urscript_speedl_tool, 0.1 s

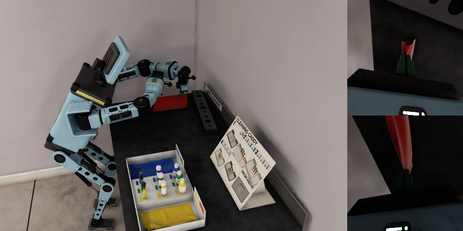R -135 1091 2013, -7 94 32, 23 33 -92, 2. L 37 1092 2056, -8 95 32, 22 33 -92, 2. Base. Camera 1216, -1 53 85, 100 2 0

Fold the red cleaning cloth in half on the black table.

speedl(in_tool([-0.004, 0.099, 0.009, -0.20, 0.00, 0.00]), a=5) # right
rq_move(248) # right
speedl(in_tool([0.001, 0.100, 0.010, -0.20, 0.00, 0.00]), a=5) # left
rq_move(248) # left
set_base([0.000, 0.000, 0.00])
